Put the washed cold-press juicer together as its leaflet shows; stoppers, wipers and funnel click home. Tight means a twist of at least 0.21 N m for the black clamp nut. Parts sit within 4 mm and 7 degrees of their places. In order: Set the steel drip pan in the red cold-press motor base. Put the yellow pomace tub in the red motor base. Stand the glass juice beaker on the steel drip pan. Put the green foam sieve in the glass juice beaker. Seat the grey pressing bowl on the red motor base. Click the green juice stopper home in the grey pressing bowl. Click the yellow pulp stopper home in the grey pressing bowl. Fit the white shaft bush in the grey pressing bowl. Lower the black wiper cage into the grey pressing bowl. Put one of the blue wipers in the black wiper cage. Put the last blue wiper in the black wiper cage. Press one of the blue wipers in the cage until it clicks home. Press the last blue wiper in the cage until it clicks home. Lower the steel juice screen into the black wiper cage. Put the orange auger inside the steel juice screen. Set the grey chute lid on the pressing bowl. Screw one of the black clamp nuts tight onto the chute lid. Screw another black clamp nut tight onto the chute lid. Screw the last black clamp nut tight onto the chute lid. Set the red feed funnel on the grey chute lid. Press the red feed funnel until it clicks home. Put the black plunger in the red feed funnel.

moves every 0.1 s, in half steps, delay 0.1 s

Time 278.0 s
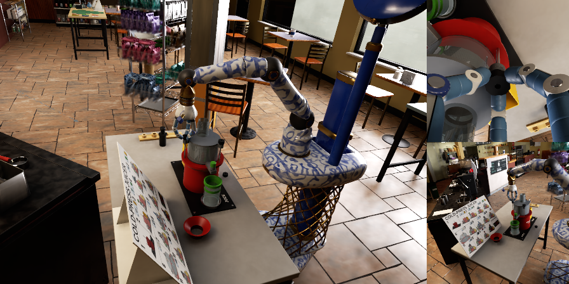C530 R484651522499600500440500580019t500483645i515508645m484510646e564576535

R500498503500606500500t500528483m533474470
R500498503500606500500
R500498503500600500500
R502498501500562500500
R502498501502522501500t500525485i467490477m530475473
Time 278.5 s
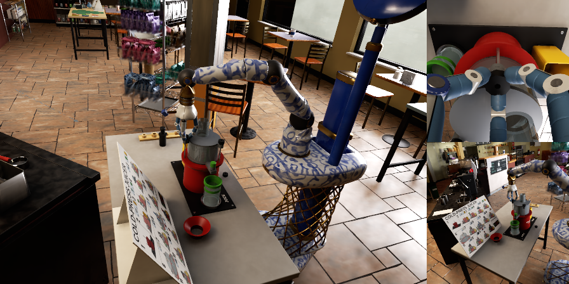C530 R484651522499600500522500597019t500483646i515508645m484510646e564578531

Rt500528482i464488473m533474469
hold
R502496501500504500500
R502496501500530500500
R502498501499558502500
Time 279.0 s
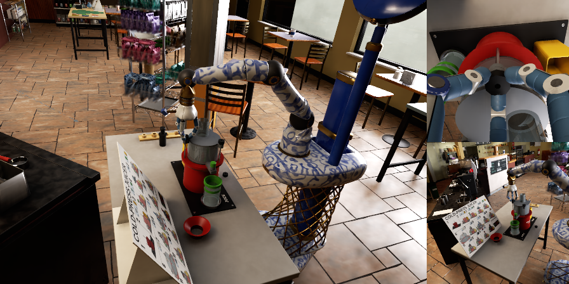C530 R484651522499600500533500594019t500483645i515508645m484510646e565578530

R502498501499572502500
R502496501500568500500
R502496501500542500500
R502496501500516500500t500528483i464489474m533473469
hold
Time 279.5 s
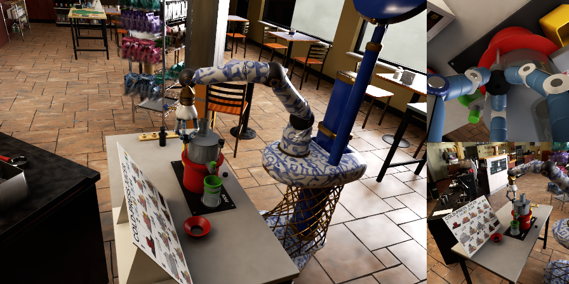C530 R484651522499600500572501570019t500483646i515508645m485510646e565579528

hold
R502496501500526500500
R502498501500546500500
R501498498500534500500
hold
